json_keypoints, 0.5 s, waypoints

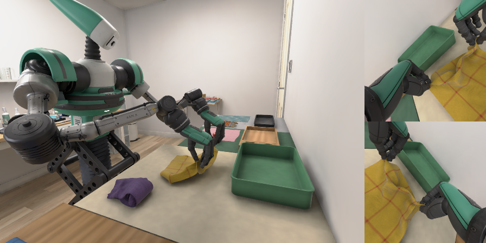R 563 -80 83, 2 1 -100, 93 37 2, 0, tips 15 35 124, 21 48 125, 4 48 125, -13 47 122, -28 48 109. L 562 102 88, 2 -2 -100, -98 20 -2, 0, tips 14 -38 124, 22 -49 125, 5 -49 125, -12 -47 122, -27 -49 109. Base. Camera 736 -624 352, -39 89 -22, 92 39 -4
{"right": {"points": [560.6, -81.2, 202.8, 553.6, -83.3, 82.6, 572.2, -75.9, 83.0], "thumb": [14.8, 34.9, 124.5], "index": [21.0, 48.5, 125.0], "middle": [3.7, 48.4, 125.0], "ring": [-12.9, 47.2, 121.9], "little": [-28.0, 48.5, 109.0]}, "left": {"points": [560.3, 104.7, 208.3, 552.7, 103.7, 88.1, 572.3, 99.8, 88.5], "thumb": [14.2, -38.4, 124.4], "index": [21.9, -49.2, 125.3], "middle": [4.9, -48.8, 124.8], "ring": [-12.5, -46.5, 121.6], "little": [-27.1, -49.2, 109.2]}, "base": [0.0, 0.0, 0.000]}

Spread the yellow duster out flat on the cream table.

{"right": {"points": [494.5, -50.1, 295.4, 486.1, -52.9, 175.3, 505.4, -44.9, 175.5], "thumb": [18.6, 66.7, 110.0], "index": [19.0, 30.9, 116.1], "middle": [4.6, 41.3, 121.3], "ring": [-12.9, 47.9, 121.9]}, "left": {"points": [500.6, 152.9, 298.1, 487.3, 152.3, 178.4, 507.3, 150.0, 177.8], "thumb": [18.6, -70.1, 109.1], "index": [19.2, -30.4, 117.0], "middle": [4.8, -42.2, 121.6], "ring": [-12.5, -46.5, 121.7], "little": [-27.0, -49.2, 109.2]}, "base": [-0.4, -0.2, 0.000]}
